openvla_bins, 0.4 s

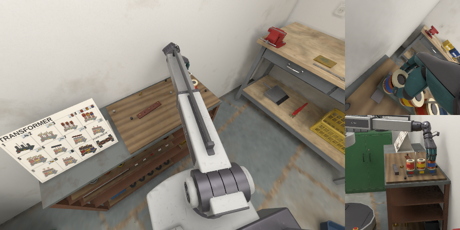R 65 -347 1099, 0 56 83, 78 -51 35, 51, tips 15 13 123, 21 78 123, 4 79 123, -13 72 119, -27 74 108. Base. Camera 837, 0 -57 -82

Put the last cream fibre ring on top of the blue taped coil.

128 132 134 128 128 128 97 128 128 128 128 128 128 128 128 128 128 128 128 128 128 128 128 128 128
